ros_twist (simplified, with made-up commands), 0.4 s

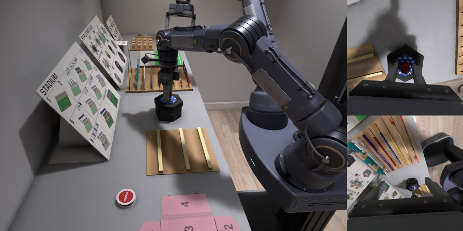R 385 -541 256, 15 40 -91, -94 34 0, 110. L 452 -218 94, 0 0 -100, -32 -95 0, 37. Base. Camera 491 612 567, -6 -82 -57, -100 7 1

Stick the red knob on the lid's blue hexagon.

right_twist: {linear: {x: 0.000, y: 0.000, z: 0.000}, angular: {x: 0.00, y: 0.00, z: 0.00}}
right_gripper: {position: 0.110}
left_twist: {linear: {x: -0.010, y: 0.000, z: 0.091}, angular: {x: 0.00, y: 0.00, z: 0.00}}
left_gripper: {position: 0.077}
cmd_vel: {linear: {x: 0.000, y: 0.000}, angular: {z: 0.000}}
